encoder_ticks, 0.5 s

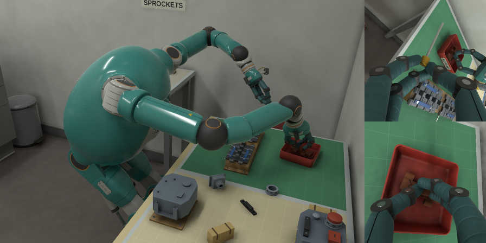R joints 106 40 -59 69 -97 63 -133, 691 20 47, 30 48 -83, 94 -3 33, 0, tips 0 -11 145, 12 -3 144, -12 12 146. L joints 87 98 -50 130 -106 48 14, 545 220 122, 61 -35 -71, 36 -67 65, 0, tips 0 8 145, 12 -13 146, -12 2 144. Torso joints 335. Base. Camera 560 -1137 675, -24 86 -45, 96 29 2
3253,2502,1376,2838,942,2767,530,0,0,-11,145,12,-3,144,-12,12,146,3035,3166,1483,3528,844,2593,2203,0,0,8,145,12,-13,146,-12,2,144,335,0,0,2048

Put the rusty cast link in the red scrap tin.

3245,2500,1373,2838,937,2758,529,0,0,0,140,12,-6,141,-12,-3,140,3034,3166,1483,3528,843,2592,2203,0,0,-3,140,12,3,139,-12,7,142,335,0,0,2048
